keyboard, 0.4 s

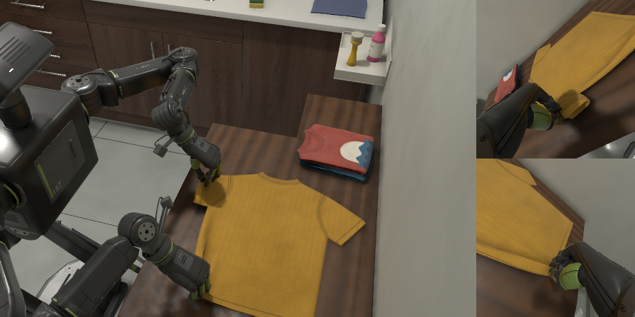R -96 901 508, -3 100 1, 97 3 -26, 0, tips 19 46 121, 23 60 126, 4 52 123, -12 50 122, -28 52 109. L -85 882 823, -4 100 1, -97 -4 26, 0, tips 15 -40 125, 21 -53 126, 6 -51 126, -12 -47 122, -27 -49 110. Base. Camera 933, 0 70 72, 100 -1 0

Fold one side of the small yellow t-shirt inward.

R> d6 r13 s2 j2 L> d19 r29 s6 j2
